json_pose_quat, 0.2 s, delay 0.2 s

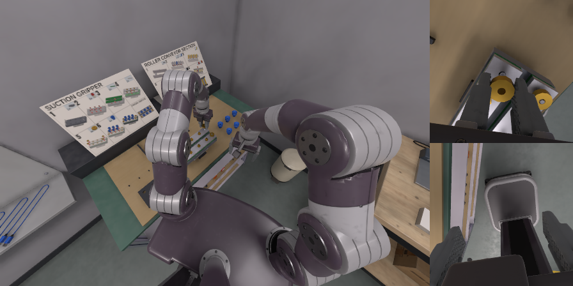R 348 36 1062, 0 0 -100, 0 -100 0, 94. L 494 298 986, 0 0 -100, -1 -100 0, 26. Base. Camera 8 29 1631, 51 21 -83, 38 -92 0
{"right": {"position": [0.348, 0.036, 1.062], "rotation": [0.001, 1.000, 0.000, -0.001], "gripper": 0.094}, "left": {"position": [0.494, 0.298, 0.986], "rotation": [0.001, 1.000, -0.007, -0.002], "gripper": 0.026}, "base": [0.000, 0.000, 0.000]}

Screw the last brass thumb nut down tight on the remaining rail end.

{"right": {"rotation": [0.001, 1.000, 0.000, 0.000]}, "left": {"position": [0.494, 0.298, 0.974], "gripper": 0.000}}
